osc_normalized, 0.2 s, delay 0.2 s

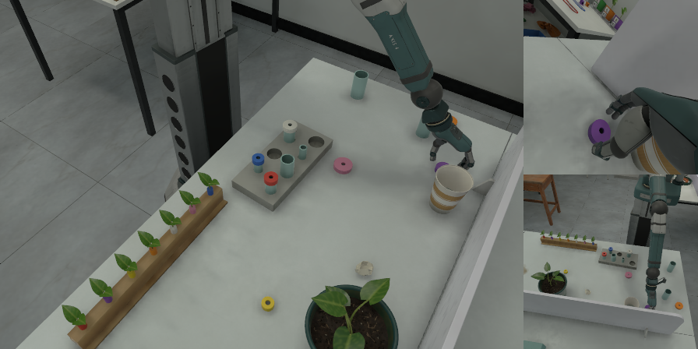R 723 199 38, 0 1 -100, 97 26 0, 57, tips 15 10 125, 24 82 126, 7 83 125. Base. Camera 918 -742 938, -45 46 -76, 72 70 0

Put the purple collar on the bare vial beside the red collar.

[0.001, 0.003, -0.062, 0.000, 0.000, 0.000, -0.19, 0.000, 0.000, 0.000, 0.000, 0.000, 0.000, 0.000, 0.000, 0.000, 0.000, 0.000, 0.000]
